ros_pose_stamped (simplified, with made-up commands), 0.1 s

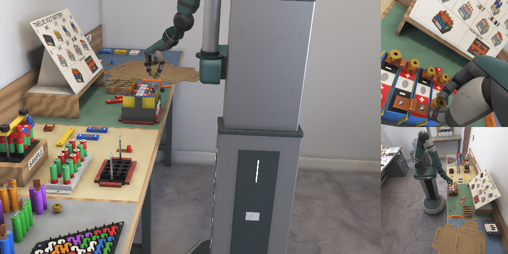R 211 378 989, 0 0 -100, 41 91 0, 7, tips 16 31 124, 16 62 126, 6 45 63. Base. Camera -1433 207 1431, 93 1 -37, 3 -100 4
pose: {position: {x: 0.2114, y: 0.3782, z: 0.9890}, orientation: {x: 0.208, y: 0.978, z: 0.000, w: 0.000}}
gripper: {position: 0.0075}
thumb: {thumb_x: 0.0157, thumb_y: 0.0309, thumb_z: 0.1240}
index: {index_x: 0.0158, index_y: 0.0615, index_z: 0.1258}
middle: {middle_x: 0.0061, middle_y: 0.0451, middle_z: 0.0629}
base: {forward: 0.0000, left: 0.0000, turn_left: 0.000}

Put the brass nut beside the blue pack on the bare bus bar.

pose: {position: {x: 0.2113, y: 0.3783, z: 0.9891}, orientation: {x: 0.208, y: 0.978, z: 0.000, w: 0.000}}
gripper: {position: 0.0000}
thumb: {thumb_x: 0.0171, thumb_y: 0.0404, thumb_z: 0.1216}
index: {index_x: 0.0172, index_y: 0.0510, index_z: 0.1228}
middle: {middle_x: 0.0061, middle_y: 0.0453, middle_z: 0.0630}
base: {forward: -0.0301, left: 0.0000, turn_left: 0.000}
